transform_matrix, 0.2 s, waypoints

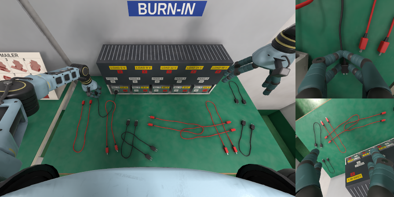R 393 -350 349, 0 0 -100, 42 91 0, 112, tips 19 -66 131, 19 66 131, -19 66 131, -19 -66 131. L 568 355 21, 0 0 -100, -28 96 0, 0, tips 18 1 129, 19 -8 130, -19 -13 130, -19 14 130. Base. Head 0 57. Camera 124 0 651, 55 0 -84, 0 -100 0
right matrix: -0.906 0.423 0.000 0.393 0.423 0.906 0.003 -0.350 0.002 0.003 -1.000 0.349; gripper: 0.112; thumb: 0.019 -0.066 0.131; index: 0.019 0.066 0.131; middle: -0.019 0.066 0.131; ring: -0.019 -0.066 0.131
left matrix: -0.959 -0.283 0.004 0.568 -0.283 0.959 -0.003 0.355 -0.003 -0.004 -1.000 0.021; gripper: 0.000; thumb: 0.018 0.001 0.129; index: 0.019 -0.008 0.130; middle: -0.019 -0.013 0.130; ring: -0.019 0.014 0.130
base: 0.000 0.000 0.000
head: -0.001 0.988

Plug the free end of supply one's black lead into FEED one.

right matrix: -0.906 0.423 0.000 0.393 0.423 0.906 0.004 -0.350 0.002 0.004 -1.000 0.349
left matrix: -0.959 -0.283 0.004 0.567 -0.283 0.959 -0.003 0.355 -0.003 -0.004 -1.000 0.045; thumb: 0.019 -0.035 0.094; index: 0.019 0.041 0.070; middle: -0.019 0.037 0.073; ring: -0.019 -0.036 0.073
